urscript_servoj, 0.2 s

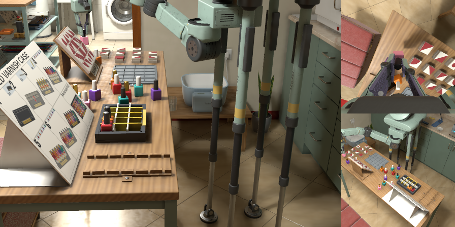R joints 71 110 -82 56 -78 108 -120, 692 -416 128, 0 0 -100, -95 -31 0, 15. Torso joints 574. Base. Camera 737 1594 562, -21 -89 -40, -97 23 1
servoj([1.2462, 1.9161, -1.4296, 0.9714, -1.3561, 1.8772, -2.0995])
rq_move(222)
set_torso([0.574])
set_base([0.000, 0.000, 0.0000])

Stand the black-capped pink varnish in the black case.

servoj([1.2973, 1.9515, -1.3730, 1.1123, -1.3002, 1.9068, -2.0367])
rq_move(240)
